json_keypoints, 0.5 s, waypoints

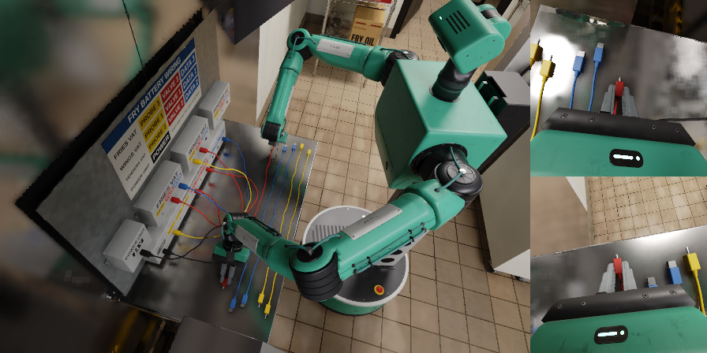R 468 -322 16, -16 -59 -79, -97 26 0, 14. L 640 348 16, 15 59 -79, 97 -25 0, 14. Base. Camera 558 693 1043, -3 -61 -79, -100 -2 5
{"right": {"points": [486.5, -250.4, 110.4, 484.0, -326.0, 15.8, 451.3, -317.3, 15.8]}, "left": {"points": [621.8, 277.6, 110.7, 656.5, 344.2, 15.6, 623.8, 352.7, 15.6]}, "base": [0.0, 0.0, 0.000]}

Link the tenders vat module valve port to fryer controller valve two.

{"right": {"points": [487.9, -245.7, 128.9, 479.3, -318.9, 33.7, 460.0, -313.8, 33.6]}, "left": {"points": [620.9, 267.9, 131.7, 649.0, 336.2, 36.5, 629.6, 341.2, 36.5]}, "base": [0.0, 0.0, -0.001]}
